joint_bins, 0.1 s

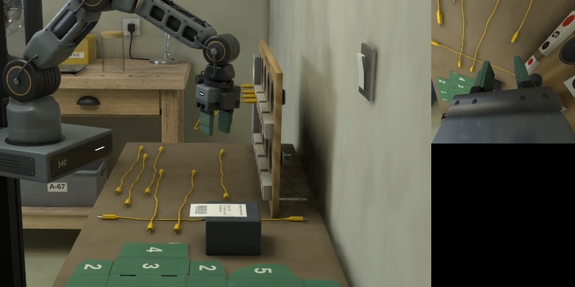R joints -3 37 80 1 67 31, 578 27 183, -8 1 -100, 47 88 -3, 40. Torso joints 504. Base. Camera 1282 -1488 568, -41 88 -25, 91 42 1

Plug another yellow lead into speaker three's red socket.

138 131 130 127 123 136 109 128 128 128 128
